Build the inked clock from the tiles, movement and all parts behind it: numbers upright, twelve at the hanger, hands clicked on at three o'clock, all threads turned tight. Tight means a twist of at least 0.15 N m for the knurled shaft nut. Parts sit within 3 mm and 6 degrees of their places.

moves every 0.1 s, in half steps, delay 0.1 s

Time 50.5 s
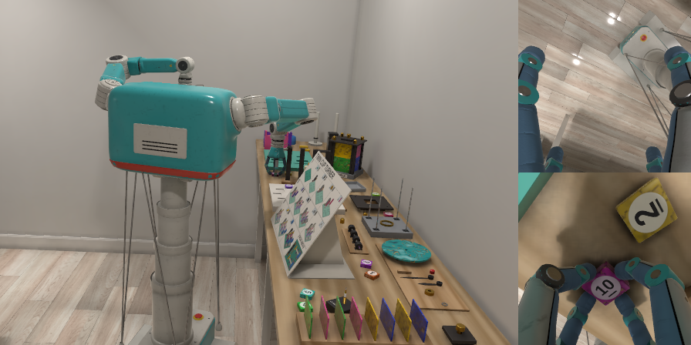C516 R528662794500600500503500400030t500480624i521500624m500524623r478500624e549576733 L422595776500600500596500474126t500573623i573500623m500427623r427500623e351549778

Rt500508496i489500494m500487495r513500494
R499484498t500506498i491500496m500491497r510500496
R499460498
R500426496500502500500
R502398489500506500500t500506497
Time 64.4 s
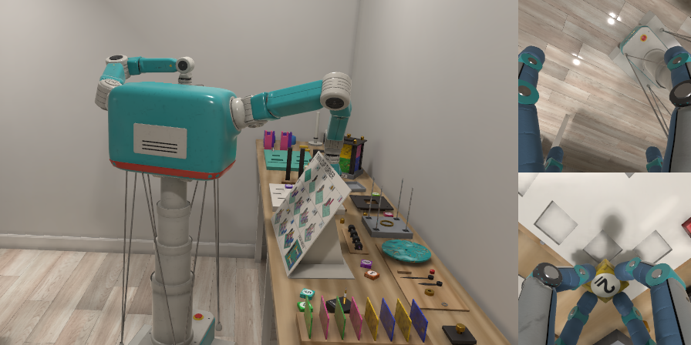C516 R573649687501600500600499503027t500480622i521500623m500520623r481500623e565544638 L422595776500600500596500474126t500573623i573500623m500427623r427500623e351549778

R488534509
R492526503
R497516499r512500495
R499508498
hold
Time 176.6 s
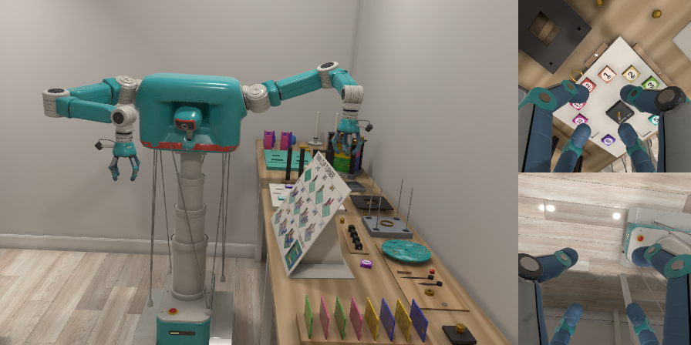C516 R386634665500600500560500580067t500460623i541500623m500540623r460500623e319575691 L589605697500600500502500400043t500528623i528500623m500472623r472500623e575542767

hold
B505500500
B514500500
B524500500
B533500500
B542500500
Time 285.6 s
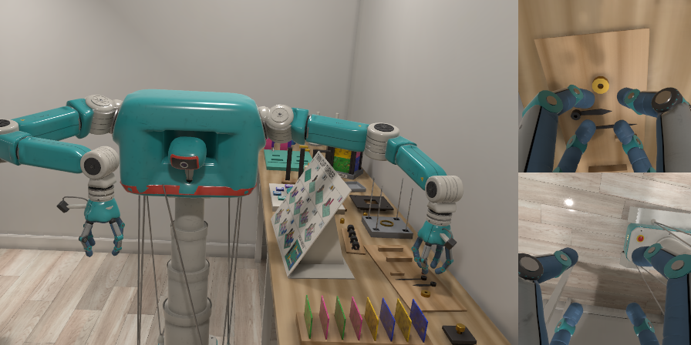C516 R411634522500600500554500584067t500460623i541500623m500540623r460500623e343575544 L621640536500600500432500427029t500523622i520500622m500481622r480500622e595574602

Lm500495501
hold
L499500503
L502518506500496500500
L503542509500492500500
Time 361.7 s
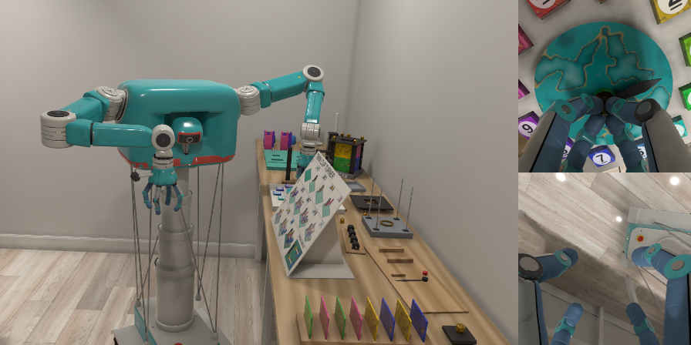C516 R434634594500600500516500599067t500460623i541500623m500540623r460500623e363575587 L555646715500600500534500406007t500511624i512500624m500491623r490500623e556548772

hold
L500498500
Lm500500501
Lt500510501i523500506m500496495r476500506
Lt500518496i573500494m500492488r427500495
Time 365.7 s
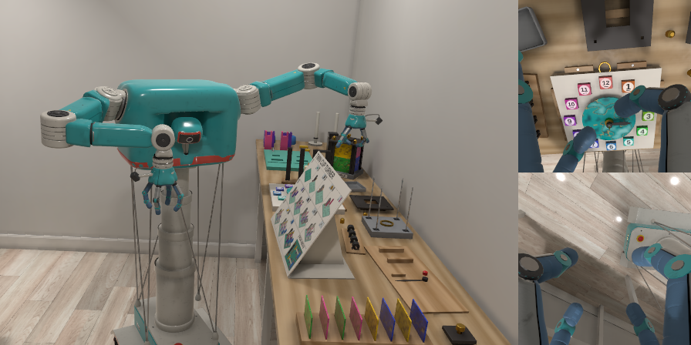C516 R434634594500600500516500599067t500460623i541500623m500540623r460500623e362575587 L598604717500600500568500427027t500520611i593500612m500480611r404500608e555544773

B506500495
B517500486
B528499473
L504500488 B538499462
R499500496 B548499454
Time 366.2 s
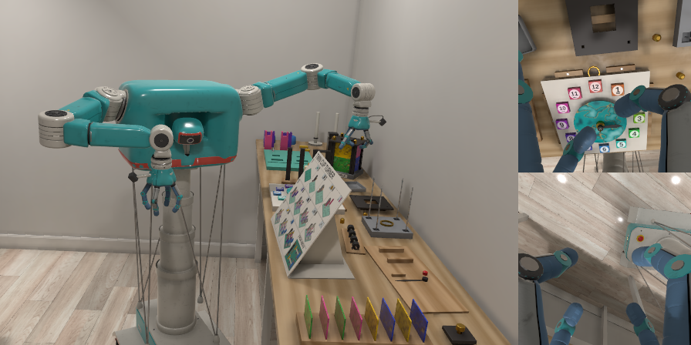C516 R433634587500600500520500598067t500460623i541500623m500540623r460500623e360575581 L603604701500600500565500424027t500520611i593500612m500480611r404500608e564544755

B556497449
B561496445
B565495443
L499498498 B566494445
B565493452
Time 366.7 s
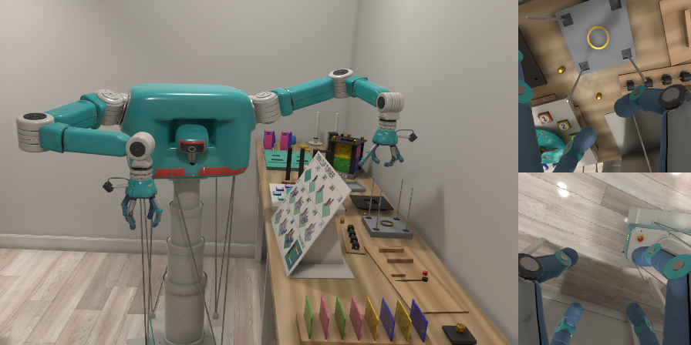C516 R421634559500600500540500591067t500460623i541500623m500540623r460500623e349575569 L612604635500600500547500412027t500520611i593500612m500480611r404500608e586544693

B561492460
L500496504 B555492470
B547491481
B537490491
R501496504 L499496509 B525489500
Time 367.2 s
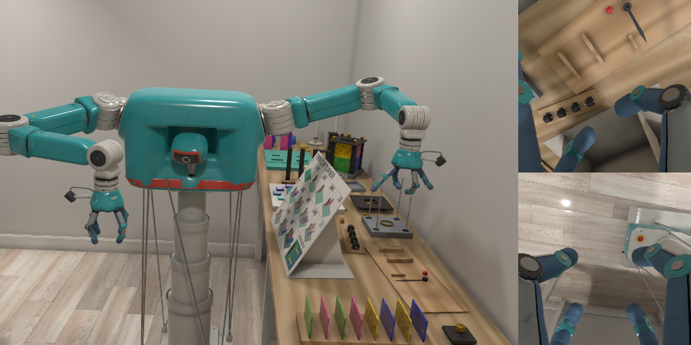C516 R407634536500600500558500582067t500460623i541500623m500540623r460500623e339575560 L609604572500600500529500404027t500520611i593500612m500480611r404500608e595544640

B513488510
R501494508
hold
hold
hold
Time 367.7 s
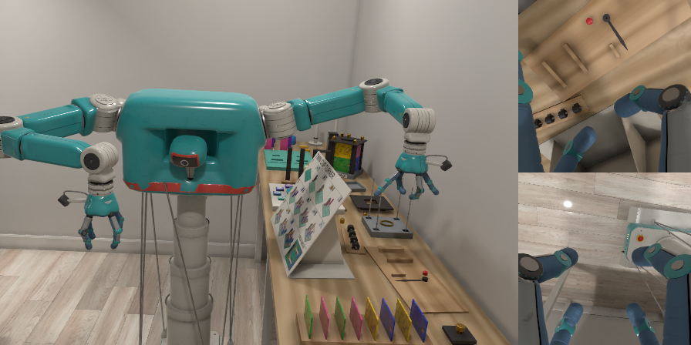C516 R409634531500600500557500582067t500460623i541500623m500540623r460500623e341575555 L610604570500600500530500405027t500520611i593500612m500480611r404500608e595544640

hold
hold
hold
hold
hold
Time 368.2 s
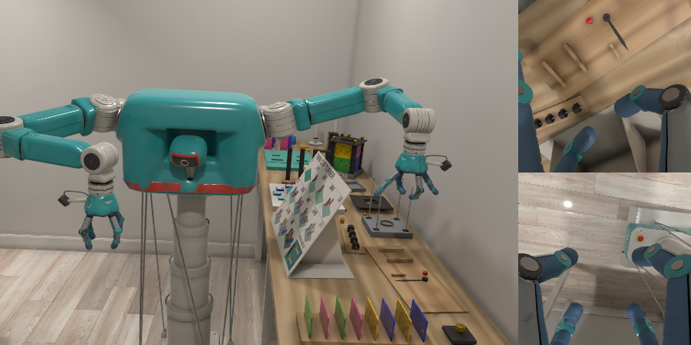C516 R408634531500600500557500582067t500460623i541500623m500540623r460500623e341575555 L610604570500600500530500404027t500520611i593500612m500480611r404500608e595544640

L508516497500498500500 B500500500
L516536492500496500500
L527562481500492500500
L536580476500490500500
L540590475500488500500
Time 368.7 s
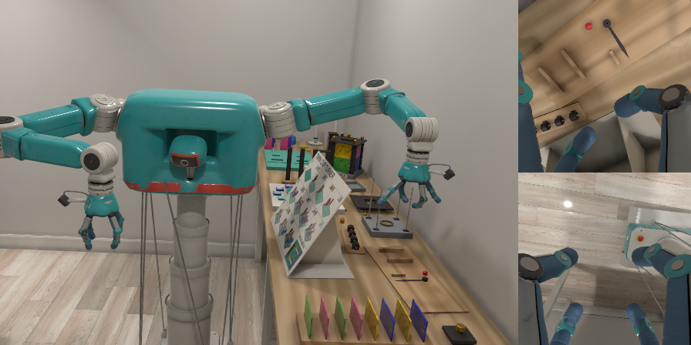C516 R408634531500600500557500582067t500460623i541500623m500540623r460500623e341575555 L614614567500600500534500406027t500520611i593500612m500480611r404500608e596546633

L540592477500488500500
L540590477498488501500
L539586477497490499500
L529568481499492498500
L520546486500494500500
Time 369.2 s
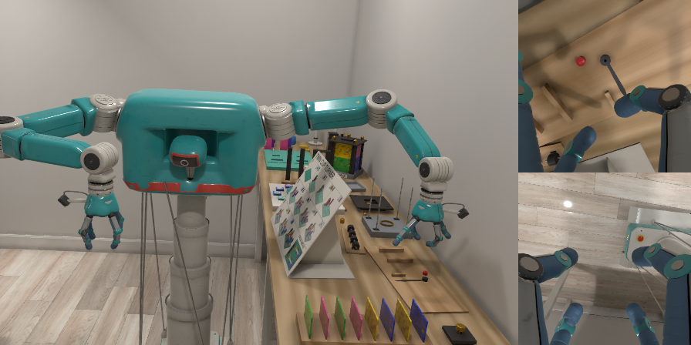C516 R408634531500600500557500582067t500460623i541500623m500540623r460500623e341575555 L624637561500600500543500410027t500520611i593500612m500480611r404500608e597554620

L511522494
hold
L499496503499500498500
hold
hold
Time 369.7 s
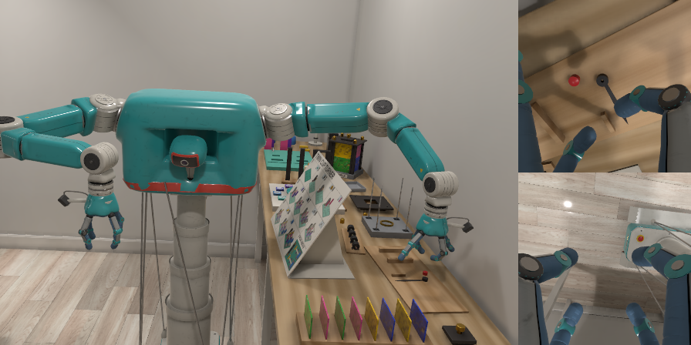C516 R408634531500600500557500582067t500460623i541500623m500540623r460500623e341575555 L627643559500600500545500411027t500520611i593500612m500480611r404500608e597558615

L503522501500498500500
L505548502e497520475
L505570502500498500500
L506576500498496501500
L503562503
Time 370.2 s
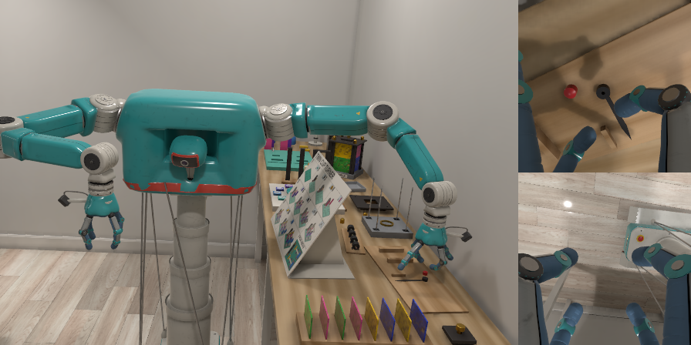C516 R408634531500600500557500582067t500460623i541500623m500540623r460500623e341575555 L628653559500600500546500411027t500520611i593500612m500480611r404500608e596561611

L501538504
L499516503
L498504501500500500500
hold
Lt500500501
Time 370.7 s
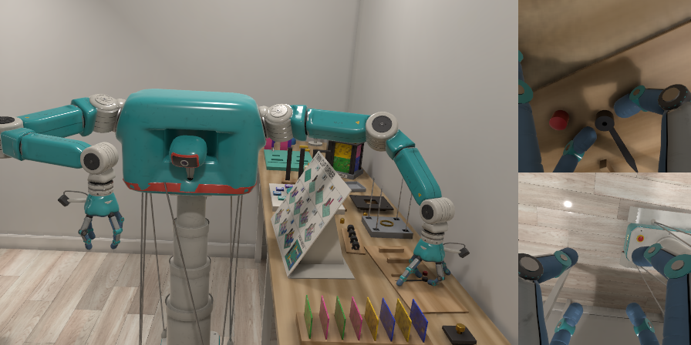C516 R408634531500600500557500582067t500460623i541500623m500540623r460500623e341575555 L628663559500600500547500412027t500520610i593500612m500480610r404500608e596568608

Lt500496501m500503501
Lt500495501m500504501
hold
Lt500496500m500505500
L501500502t500496500m500505500
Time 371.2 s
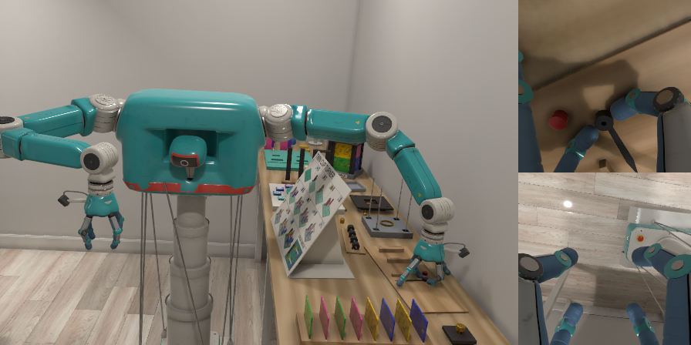C516 R408634531500600500557500582067t500460623i541500623m500540623r460500623e341575555 L628662559500600500547500412019t500516611i593500612m500483611r404500608e596568608

Lt500501500m500501500
Lt500499499i503500497m500503498r501500501
Lt500497497i501500499m500506496r503500503
L499498503t500495497i497500502m500508495r505500504
L499490503i496500503m500507497r505500504
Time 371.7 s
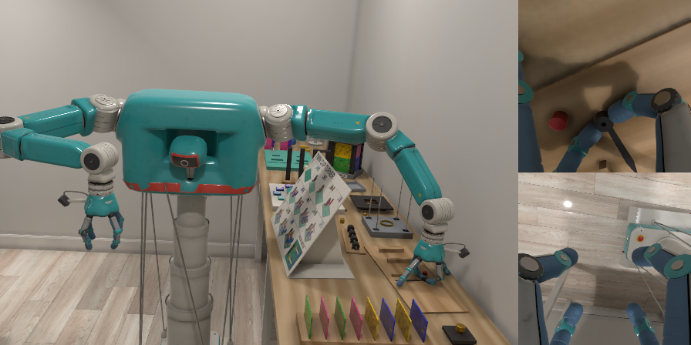C516 R408634531500600500557500582067t500460623i541500623m500540623r460500623e341575555 L628663559500600500547500412013t500513610i592500612m500487609r404500609e596568608

L501480502i496500503m500506497r505500504
L500466500i498500502r505500504
L500450500500502500500t500496498r505500504
L499422503500506500500r506500504
L493396505500516500500i499500500r506500504
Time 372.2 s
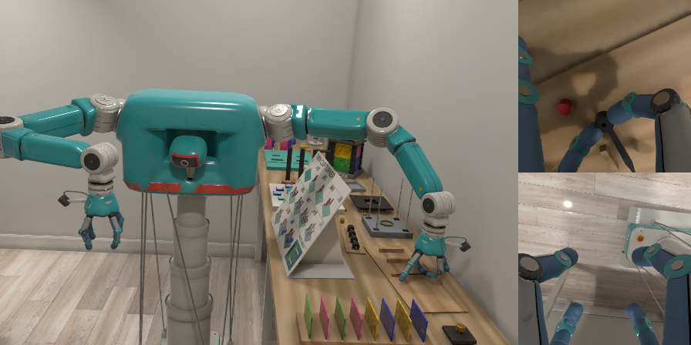C516 R408634531500600500557500582067t500460623i541500623m500540623r460500623e341575555 L628655559500600500546500411011t500512609i585500617m500488610r412500615e597561612

L481392513500542500500i499500501m500507496r506500504
L470404522500566500500i498500501r506500503
L465414526500580500500i496500502r505500503
L465418526500582500500i498500501
L464418524500582500500t500495498i497500501r504500502
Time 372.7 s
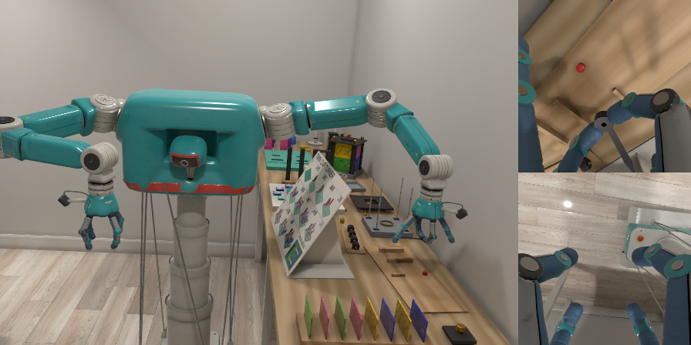C516 R408634531500600500557500582067t500460623i541500623m500540623r460500623e341575555 L622631563500600500504500400011t500512610i583500619m500488610r420500620e597551625

L464420524501582502500i497500502r502500501
L465422526503580501500
L466424523500578500500i496500502r502500500
L473438519500564500500i499500500
L480454514500546500500
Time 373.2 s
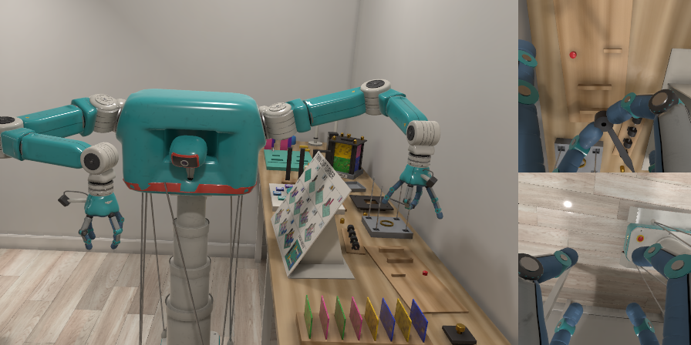C516 R408634531500600500557500582067t500460623i541500623m500540623r460500623e341575555 L612608569500600499430500429010t500512610i578500621m500488610r424500621e595544639

L490476508501524502500i499500500r501500500
hold
hold
hold
hold
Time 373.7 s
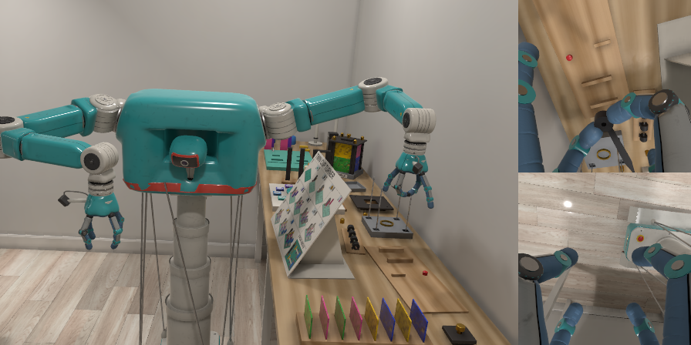C516 R408634531500600500557500582067t500460623i541500623m500540623r460500623e341575555 L610604571500600500420500440010t500512610i577500621m500488610r425500621e595544640

B497500502
B489500509
L500496504 B479500521
R501494508 L500494511 B468500531
B457500540
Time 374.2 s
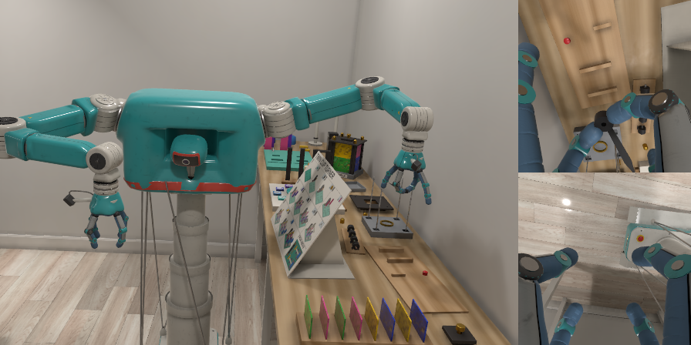C516 R412634537500600500553500585067t500460623i541500623m500540623r460500623e343575558 L611604587500600500423500436010t500512610i577500621m500488610r425500621e593544656

L500496506 B448500550
B442501558
R501496502 B438502566
L501498502 B435501574
B434501582
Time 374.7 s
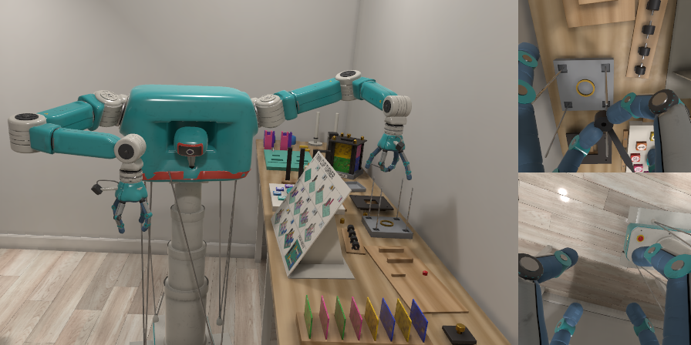C516 R422634563500600500538500592067t500460623i541500623m500540623r460500623e351575572 L611604645500600500434500425010t500512610i577500621m500488610r425500621e581544710

R501498502 B436501583
L498496501 B441502581
B448502578
B455502572
L499498498 B465502562
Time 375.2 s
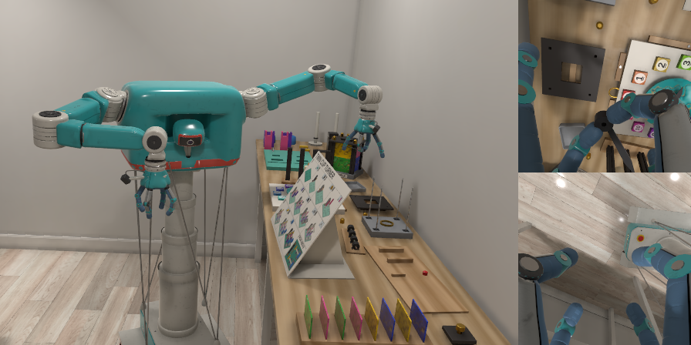C516 R431634590500600500521500598067t500460623i541500623m500540623r460500623e360576585 L602604705500600500449499414010t500512610i577500621m500488610r425500621e560544763

B476503552
R501500497 L502500495502500499500 B488503540
L502500495
R499500496 L500498494
R497498497 L500498494
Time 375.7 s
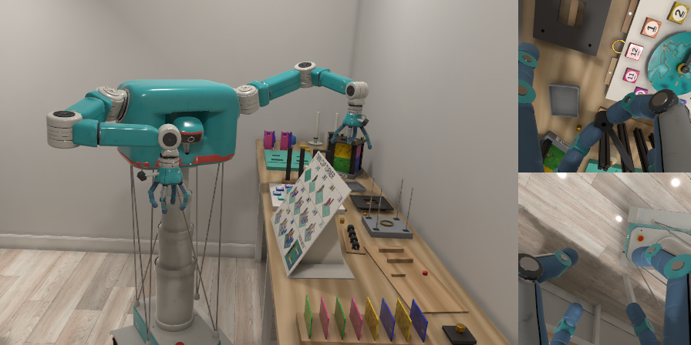C516 R438634596500600500512500599067t500460623i541500623m500540623r460500623e367576586 L598604726500600500457500410010t500512610i577500621m500488610r425500621e551544780

hold
L498496505
R498498501
hold
hold
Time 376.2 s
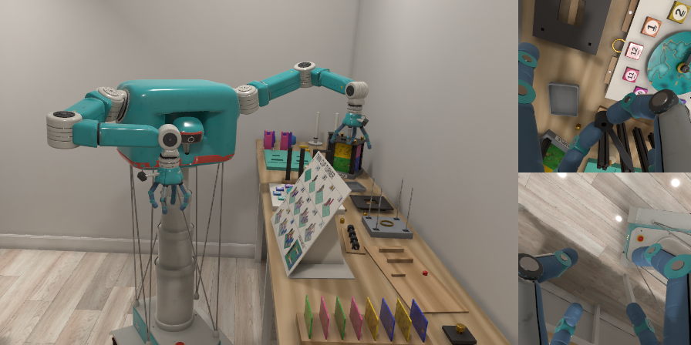C516 R438634596500600500512500599067t500460623i541500623m500540623r460500623e367575585 L597604726500600500457500410010t500512610i577500621m500488610r425500621e551544780

hold
L489506500500516500500 B500500500
L477514496500536500500
L464524494500556500500
L455530489500572500500
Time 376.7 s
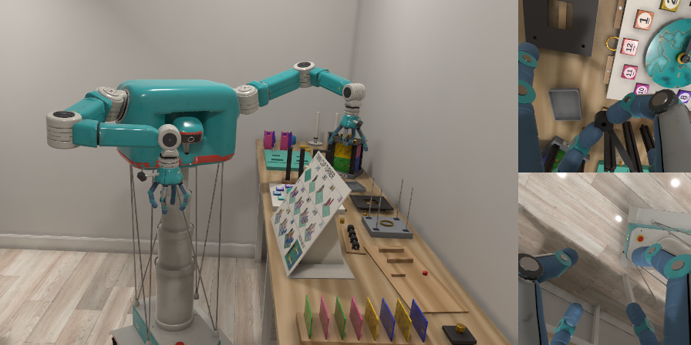C516 R438634597500600500512500599067t500460623i541500623m500540623r460500623e367575586 L594607725500600500442500419010t500512610i577500621m500488610r425500621e550544781

L450536486500580500500
L449536489498580501500
L448534491499580503500
L449534489501580502500
L448536487500582500500
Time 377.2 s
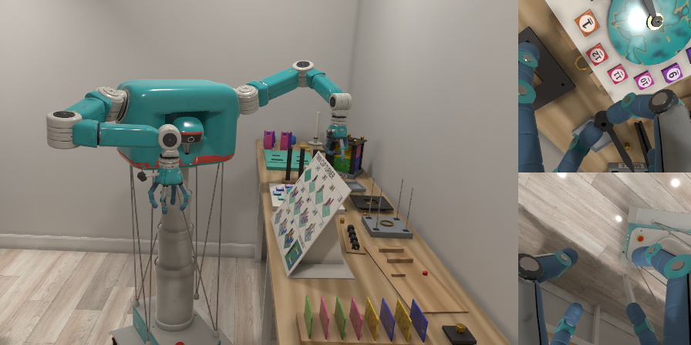C516 R438634596500600500512500599067t500460623i541500623m500540623r460500623e367575585 L581617722500600500402500479010t500512610i577500621m500488610r425500621e549543783

L449536489500582500500
L449534489498580501500
L449536489498580501500
L448536487500582500500
L448536487500582500500
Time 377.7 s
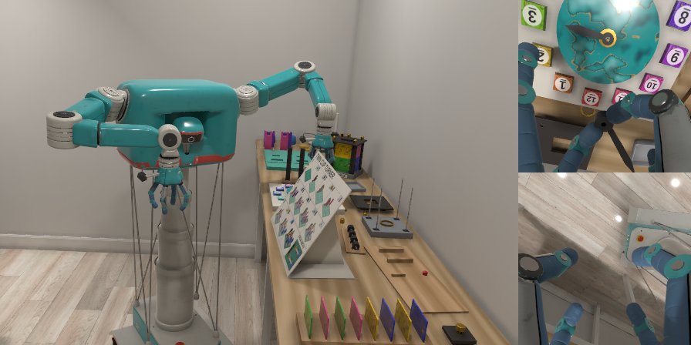C516 R438634596500600500512500599067t500460623i541500623m500540623r460500623e367575585 L566628718500600500419500559010t500512610i577500621m500488610r425500621e551544781

L451538488500580500500
L453544489500574500500
L468550493498552501500
L484550497498526501500
L494532500
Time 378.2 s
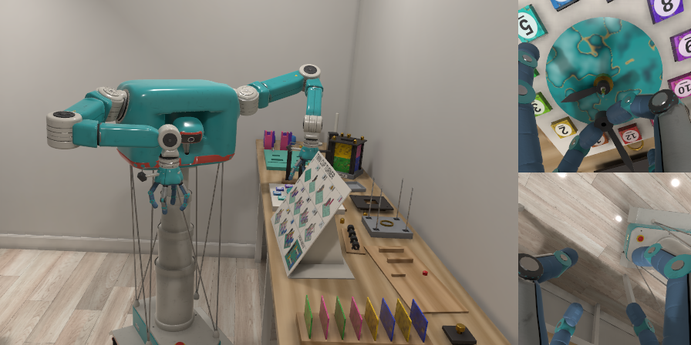C516 R438634596500600500512500599067t500460623i541500623m500540623r460500623e367575585 L557641715500600500462500592010t500512610i577500621m500488610r425500621e556548775

hold
L498498501500500500500
L501496502
hold
L501498502
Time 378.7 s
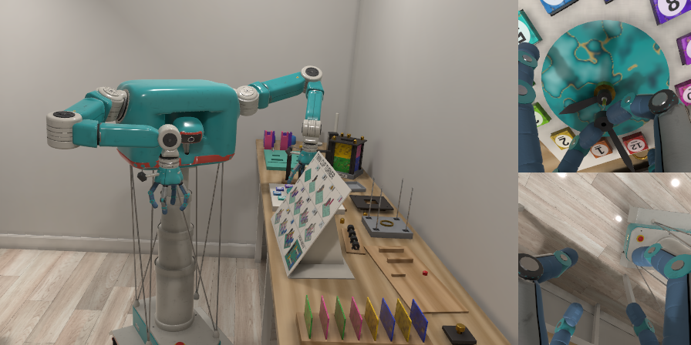C516 R438634596500600500512500599067t500460623i541500623m500540623r460500623e367575585 L556643715500600500463500593010t500512610i577500621m500488610r425500621e556549775

L498506501500496500500
L497512503500492500500
L497510503
hold
hold
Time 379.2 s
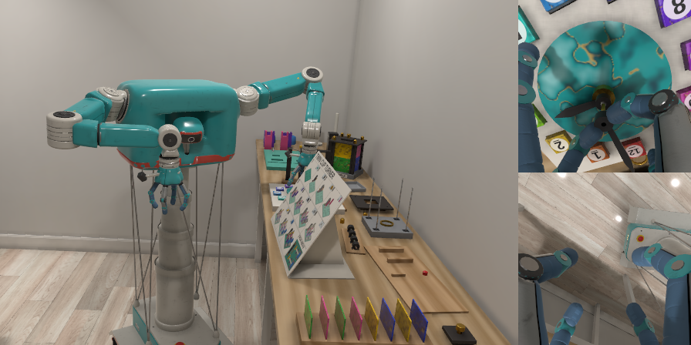C516 R438634596500600500512500599067t500460623i541500623m500540623r460500623e367575585 L556645715500600500459500591010t500512610i577500621m500488610r425500621e557550774

hold
L500500500
L500502500
L498506501
L498510501
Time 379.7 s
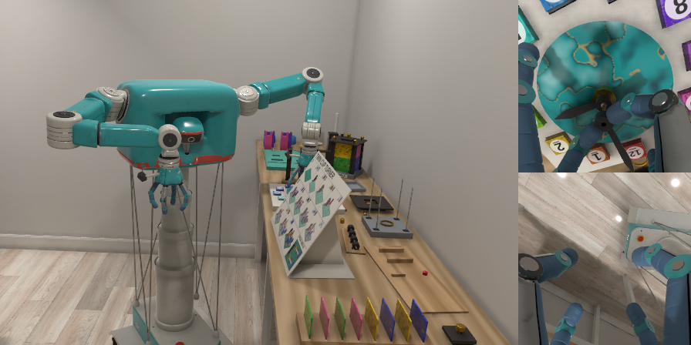C516 R438634596500600500512500599067t500460623i541500623m500540623r460500623e367575585 L556646715500600500459500591010t500512610i577500621m500488610r425500621e557550774

L498516501
L501518502
L501510502
hold
hold
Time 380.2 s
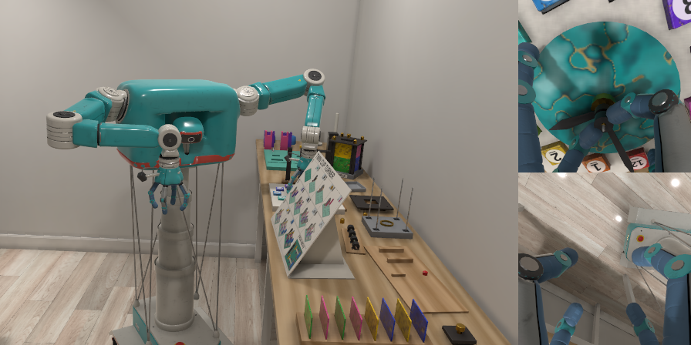C516 R438634596500600500512500599067t500460623i541500623m500540623r460500623e367575585 L556649715500600500459500591010t500512610i577500621m500488610r425500621e558552772

Lt500498498m500504498
Lt500501500m500501500
Lt500502500m500499500
Lt500503500m500497500
Lt500503500m500497500
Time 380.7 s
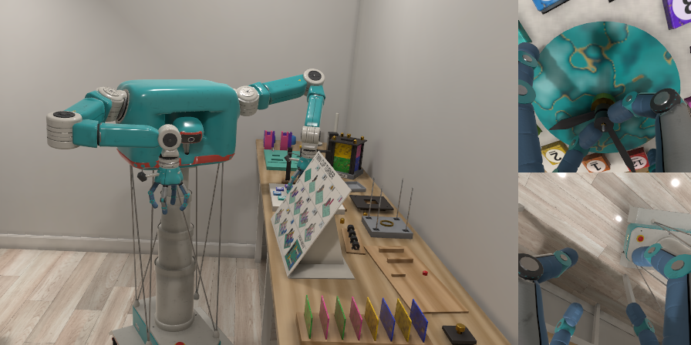C516 R438634596500600500512500599067t500460623i541500623m500540623r460500623e367575585 L556649715500600500459500591013t500514610i577500621m500487610r425500621e558552772

Li501500499m500497500r499500499
L498498501i508500496r492500496
Li513500492m500498501r486500493
L498490501t500501501i514500492r484500491
L500476500i512500492r488500492
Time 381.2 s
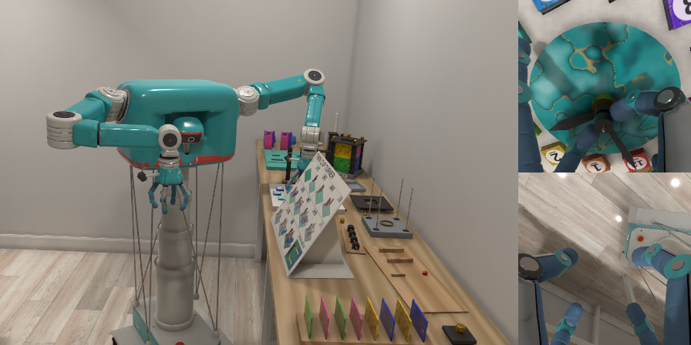C516 R438634596500600500512500599067t500460623i541500623m500540623r460500623e367575585 L556649715500600500459500591019t500516610i585500617m500484611r416500617e558552772

L500464500i508500494r492500494
L498462501i505500496r494500495
L498470501r496500497
hold
hold
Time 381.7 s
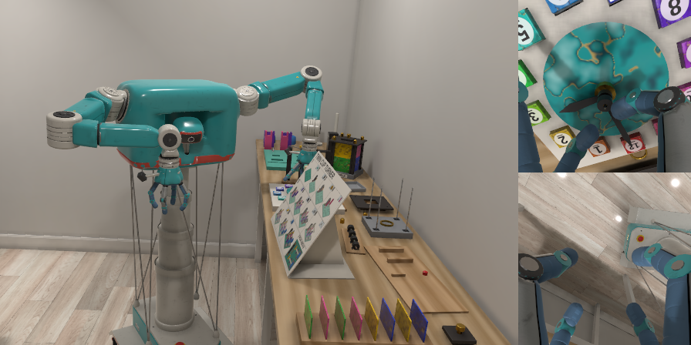C516 R438634596500600500512500599067t500460623i541500623m500540623r460500623e367575585 L556642715500600500459500591020t500517611i595500609m500483611r404500609e556548775

Li501500499
hold
Lt500491506i493500506m500511501r510500507
Lt500486506i484500511r522500514
Lt500488506i487500509m500511501r520500512
Lt500494504i475500513m500511500r526500512
Lt500499503i473500511m500508501r527500509
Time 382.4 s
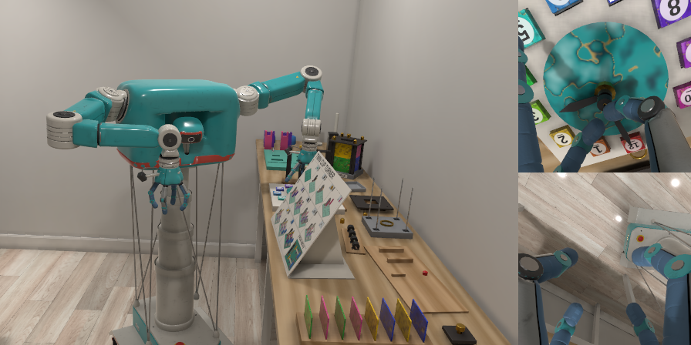C516 R438634596500600500512500599067t500460623i541500623m500540623r460500623e367575585 L556642715500600500459500591000t500505618i583500619m500493613r422500621e556549775

Lt500501502i473500509m500505502r527500507
Lt500500501i472500506m500501504r528500504
Li472500503m500498505r528500501
Lt500500501i472500500m500497505r526500499
Lt500501501i472500497m500496505r524500497
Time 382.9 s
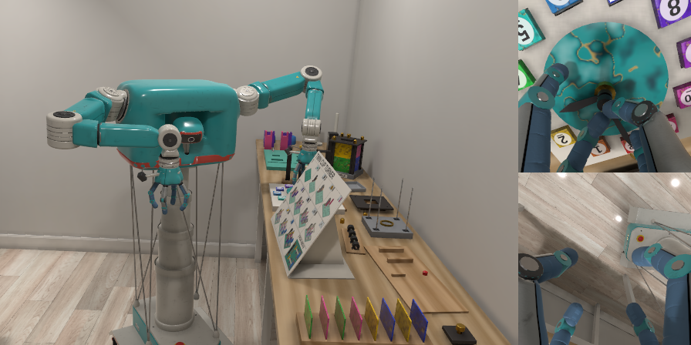C516 R438634596500600500512500599067t500460623i541500623m500540623r460500623e367575585 L556642715500600500459500591000t500507622i548500630m500496618r457500629e556549775

Li473500494r522500496
Li477500494m500498502r520500495
Lt500501500
L498496501
L496496501r504500499
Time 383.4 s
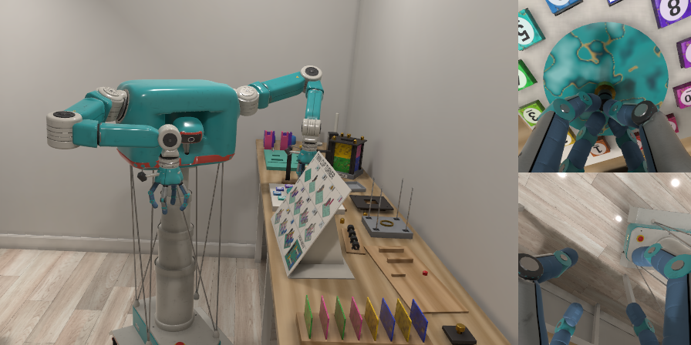C516 R438634596500600500512500599067t500460623i541500623m500540623r460500623e367575585 L556642715500600500459500591003t500508623i512500624m500492623r488500624e556549775

hold
hold
hold
L499502503
L499506503
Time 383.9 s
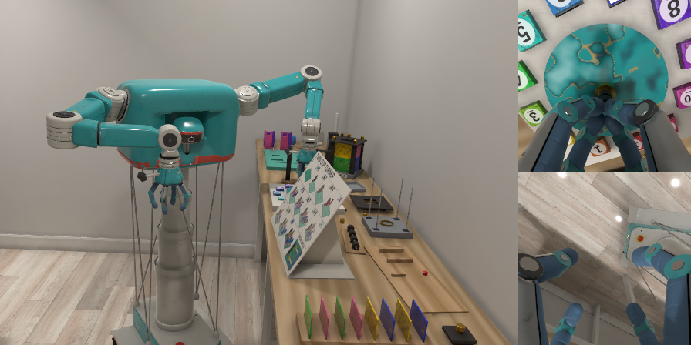C516 R438634596500600500512500599067t500460623i541500623m500540623r460500623e367575585 L556642715500600500459500591003t500509623i509500624m500492623r491500624e556548775

L500508500
L500506500
hold
L499500503
Lr502500500
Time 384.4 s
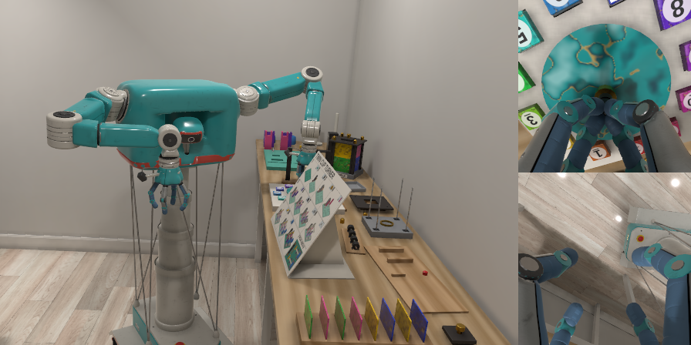C516 R438634596500600500512500599067t500460623i541500623m500540623r460500623e367575585 L555644715500600500459500591003t500509623i509500624m500492623r491500623e556549774

Lr502500499
hold
L500504500r502500499
L500510500
L498514501
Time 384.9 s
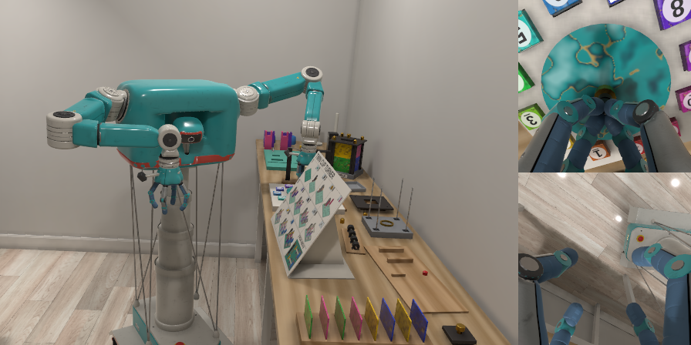C516 R438634596500600500512500599067t500460623i541500623m500540623r460500623e367575585 L556644715500600500459500591003t500509623i509500624m500492623r492500623e557549774

L498520501r503500500
L498522501i498500499m500499501
L498526501i497500499m500499502r503500501
L498526501501500504500i496500498m500498502
L498524501i495500498m500498503r503500502
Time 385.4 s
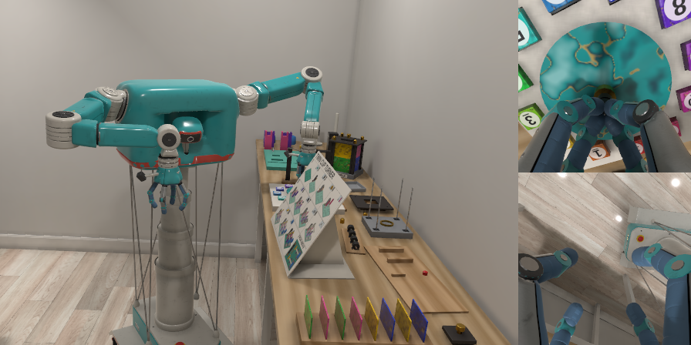C516 R438634596500600500512500599067t500460623i541500623m500540623r460500623e367575585 L556644715502600500459501591003t500509623i509500624m500492623r492500623e557550774

L496516501
L496506501
L496498501i499500500m500499500r499500499
L496494501m500498498r498500498
L498490501m500501498r493500499
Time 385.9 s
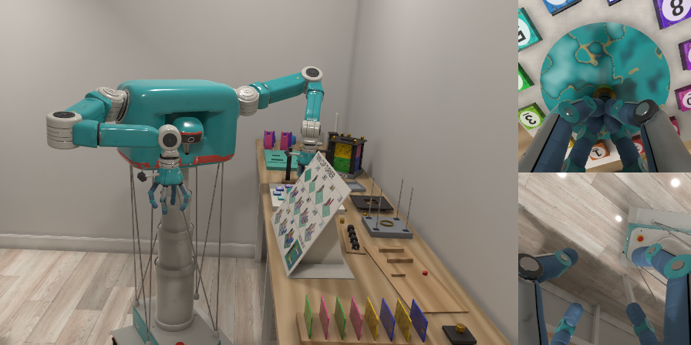C516 R438634596500600500512500599067t500460623i541500623m500540623r460500623e367576585 L556644715500600500459500591005t500509623i508500623m500491625r492500624e557549774

L500486500r499500499
L500488500r501500500
hold
hold
hold
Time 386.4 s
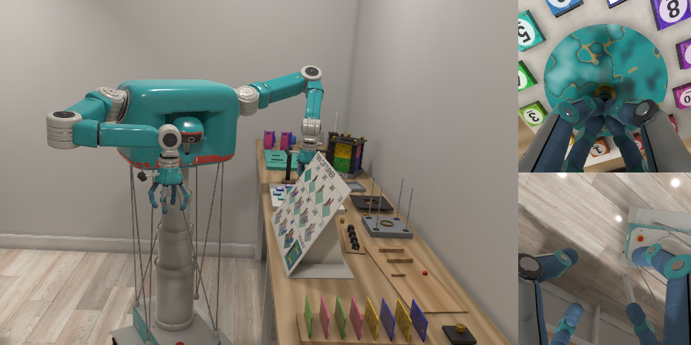C516 R438634596500600500512500599067t500460623i541500623m500540623r460500623e367575585 L555642715500600500459500591005t500509623i509500624m500491623r490500623e556549775

Lt500516499i548500505m500491488r453500506
Lt500519494i588500485r413500485
Lt500520488
Lt500511489
Lt500502493r479500486
